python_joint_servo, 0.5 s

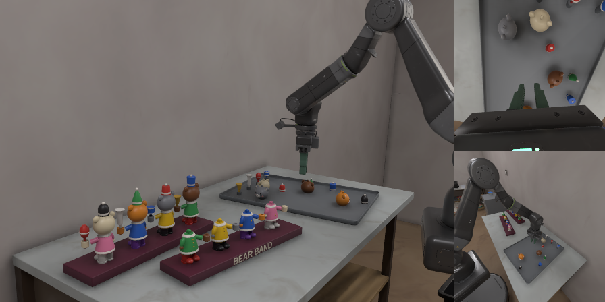R joints 15 43 84 0 52 -22, 540 -197 105, 0 0 -100, 11 -99 0, 20. Torso joints 441. Base. Camera 254 1192 458, 37 -91 -21, -93 -38 2
arm.servo_j([0.264, 0.755, 1.472, 0.003, 0.913, -0.377])
arm.gripper.move(0.020)
torso.move(0.441)
base.move(0.000, 0.000, 0.000)

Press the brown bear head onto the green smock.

arm.servo_j([0.401, 0.846, 1.374, -0.002, 0.921, 0.116])
